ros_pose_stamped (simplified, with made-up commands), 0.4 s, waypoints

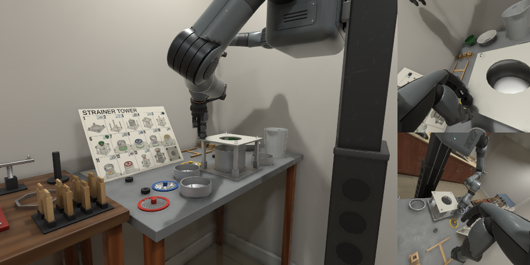R 600 -300 404, 0 0 -100, -47 88 0, 63, tips 17 7 124, 27 86 125, 6 86 125, -13 40 67. L 431 10 160, -3 3 -100, -64 77 4, 36, tips 16 -21 123, 26 -73 124, 6 -73 125, -13 -40 67. Base. Camera -131 775 312, 60 -79 -15, -80 -60 0
right_pose: {position: {x: 0.5997, y: -0.3002, z: 0.4044}, orientation: {x: 0.245, y: -0.970, z: -0.002, w: 0.002}}
right_gripper: {position: 0.0631}
right_thumb: {thumb_x: 0.0171, thumb_y: 0.0069, thumb_z: 0.1236}
right_index: {index_x: 0.0272, index_y: 0.0865, index_z: 0.1251}
right_middle: {middle_x: 0.0056, middle_y: 0.0864, middle_z: 0.1250}
right_ring: {ring_x: -0.0131, ring_y: 0.0401, ring_z: 0.0665}
left_pose: {position: {x: 0.4306, y: 0.0104, z: 0.1595}, orientation: {x: 0.340, y: -0.940, z: -0.017, w: 0.008}}
left_gripper: {position: 0.0355}
left_thumb: {thumb_x: 0.0162, thumb_y: -0.0207, thumb_z: 0.1234}
left_index: {index_x: 0.0259, index_y: -0.0727, index_z: 0.1242}
left_middle: {middle_x: 0.0056, middle_y: -0.0727, middle_z: 0.1248}
left_ring: {ring_x: -0.0131, ring_y: -0.0404, ring_z: 0.0667}
base: {forward: 0.0000, left: 0.0000, turn_left: 0.000}

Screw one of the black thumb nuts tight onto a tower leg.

right_pose: {position: {x: 0.5996, y: -0.3007, z: 0.4042}, orientation: {x: 0.245, y: -0.970, z: -0.001, w: 0.002}}
right_gripper: {position: 0.0630}
right_thumb: {thumb_x: 0.0170, thumb_y: 0.0070, thumb_z: 0.1236}
right_index: {index_x: 0.0271, index_y: 0.0867, index_z: 0.1251}
right_middle: {middle_x: 0.0056, middle_y: 0.0866, middle_z: 0.1250}
right_ring: {ring_x: -0.0132, ring_y: 0.0404, ring_z: 0.0662}
left_pose: {position: {x: 0.4313, y: 0.0077, z: 0.1613}, orientation: {x: 0.674, y: -0.738, z: -0.015, w: -0.001}}
left_gripper: {position: 0.0351}
left_thumb: {thumb_x: 0.0158, thumb_y: -0.0207, thumb_z: 0.1235}
left_index: {index_x: 0.0258, index_y: -0.0722, index_z: 0.1252}
left_middle: {middle_x: 0.0056, middle_y: -0.0725, middle_z: 0.1247}
left_ring: {ring_x: -0.0132, ring_y: -0.0401, ring_z: 0.0663}
